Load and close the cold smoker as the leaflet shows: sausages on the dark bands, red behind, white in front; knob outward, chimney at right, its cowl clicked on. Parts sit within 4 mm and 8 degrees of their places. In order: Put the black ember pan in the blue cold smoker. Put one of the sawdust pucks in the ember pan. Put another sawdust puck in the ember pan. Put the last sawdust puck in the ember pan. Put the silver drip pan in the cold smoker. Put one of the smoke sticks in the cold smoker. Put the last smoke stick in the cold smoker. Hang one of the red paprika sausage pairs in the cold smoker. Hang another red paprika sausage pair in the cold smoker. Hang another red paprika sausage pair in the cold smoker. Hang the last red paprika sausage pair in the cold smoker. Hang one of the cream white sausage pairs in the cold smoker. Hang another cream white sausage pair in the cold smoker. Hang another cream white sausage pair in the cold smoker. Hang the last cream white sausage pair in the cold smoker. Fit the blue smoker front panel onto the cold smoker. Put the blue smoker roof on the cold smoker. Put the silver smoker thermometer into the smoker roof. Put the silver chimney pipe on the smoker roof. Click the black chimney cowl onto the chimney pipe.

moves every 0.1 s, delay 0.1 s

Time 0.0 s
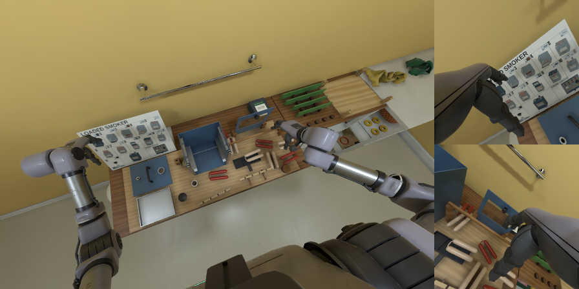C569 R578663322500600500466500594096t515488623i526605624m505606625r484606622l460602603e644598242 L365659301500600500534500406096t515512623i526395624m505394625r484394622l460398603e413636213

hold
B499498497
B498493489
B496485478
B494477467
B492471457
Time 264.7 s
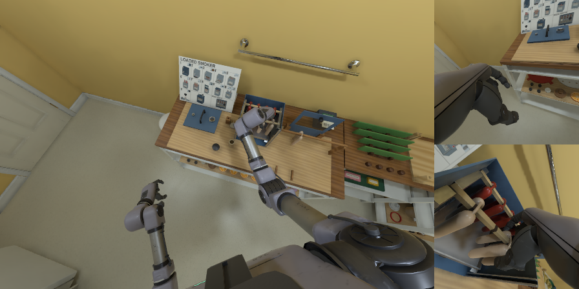C569 R564675357541591491539491592039t515509624i524583626m505543572r489540565l473538558e551646261 L425702267525596511545499411036t515489624i524419626m505457574r489460566l473462559e461649168

R498469495
R499465490t500496500i500504500m500500501
R503460484t500495500i500505500
R517467483
R538487486500501499500
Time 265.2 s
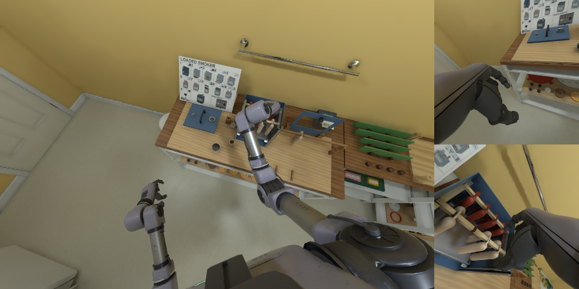C569 R564659353541591492539491592043t515506624i524587626m505543574r489540565l473538559e550646261 L425702267525596511545499411036t515489624i524419626m505457574r489460566l473462559e461649168

R554504490500501498500
R558514494500501498500
R556520496500500498500
R556525495500500498500
R554529495500501498500
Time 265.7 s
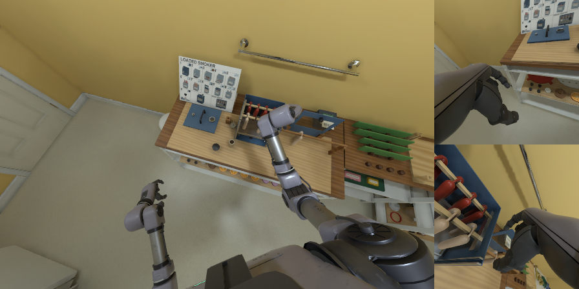C569 R592662348544590492539490592046t515505624i524588626m505543574r489540565l473538559e584645254 L425702267525596511545499411036t515489624i524419626m505457574r489460566l473462559e461649168

R552532496501501498500
R548532496
R544532496501500499500
R536528497500500498500
R525521497
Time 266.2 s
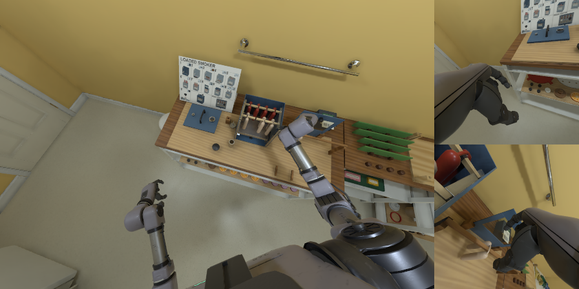C569 R619678346546588491540488591046t515505624i524588626m505543574r489540565l473538559e603639247 L425702267525596511545499411036t515489624i524419626m505457574r489460566l473462559e461649168

R514513498
R507505499
hold
hold
hold
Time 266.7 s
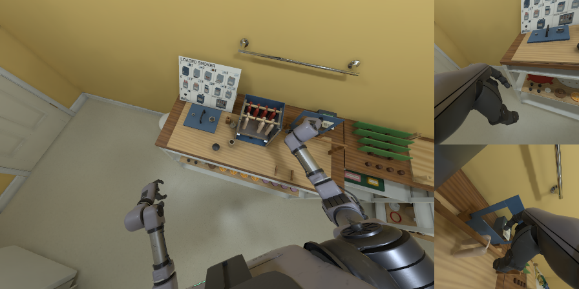C569 R624683345547588491540488591046t515505624i524588626m505543574r489540565l473538559e605638246 L425702267525596511545499411036t515489624i524419626m505457574r489460566l473462559e461649168

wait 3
R499512500
R499523501501500500500
R499529500
R500528500t500502500i500498500
R500524500t500505500i499496500
